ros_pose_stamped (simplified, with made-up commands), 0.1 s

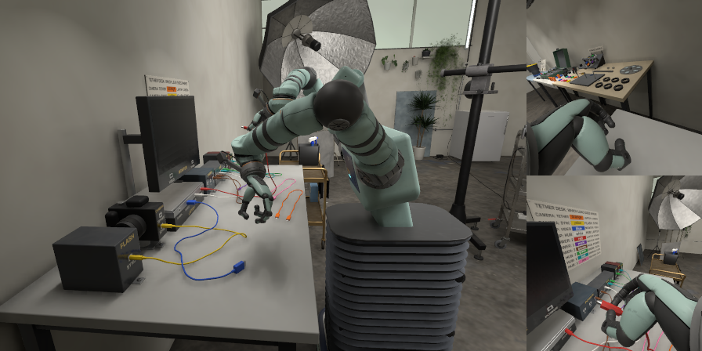R 513 -44 299, 71 5 -70, 7 -100 0, 1, tips 14 29 90, 16 46 92, 6 38 52. L 440 410 142, 28 41 -87, 82 -57 0, 13, tips 14 -22 90, 14 -57 92, 5 -37 62. Base. Camera 346 1001 423, 10 -96 -27, -99 -10 -2
right_pose: {position: {x: 0.5135, y: -0.0437, z: 0.2992}, orientation: {x: -0.922, y: -0.034, z: -0.385, w: 0.013}}
right_gripper: {position: 0.0007}
right_thumb: {thumb_x: 0.0145, thumb_y: 0.0289, thumb_z: 0.0903}
right_index: {index_x: 0.0157, index_y: 0.0460, index_z: 0.0916}
right_middle: {middle_x: 0.0056, middle_y: 0.0384, middle_z: 0.0522}
left_pose: {position: {x: 0.4404, y: 0.4099, z: 0.1420}, orientation: {x: -0.856, y: -0.448, z: -0.229, w: 0.119}}
left_gripper: {position: 0.0125}
left_thumb: {thumb_x: 0.0142, thumb_y: -0.0216, thumb_z: 0.0905}
left_index: {index_x: 0.0142, index_y: -0.0568, index_z: 0.0916}
left_middle: {middle_x: 0.0053, middle_y: -0.0367, middle_z: 0.0622}
base: {forward: 0.0000, left: 0.0000, turn_left: 0.000}

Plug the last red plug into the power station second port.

right_pose: {position: {x: 0.5197, y: 0.0000, z: 0.2966}, orientation: {x: -0.921, y: -0.058, z: -0.384, w: 0.023}}
right_gripper: {position: 0.0003}
right_thumb: {thumb_x: 0.0184, thumb_y: 0.0524, thumb_z: 0.0733}
right_index: {index_x: 0.0206, index_y: 0.0248, index_z: 0.0744}
right_middle: {middle_x: 0.0056, middle_y: 0.0379, middle_z: 0.0515}
left_pose: {position: {x: 0.4405, y: 0.4099, z: 0.1419}, orientation: {x: -0.856, y: -0.448, z: -0.229, w: 0.119}}
left_gripper: {position: 0.0130}
left_thumb: {thumb_x: 0.0143, thumb_y: -0.0217, thumb_z: 0.0905}
left_index: {index_x: 0.0139, index_y: -0.0565, index_z: 0.0915}
left_middle: {middle_x: 0.0052, middle_y: -0.0369, middle_z: 0.0624}
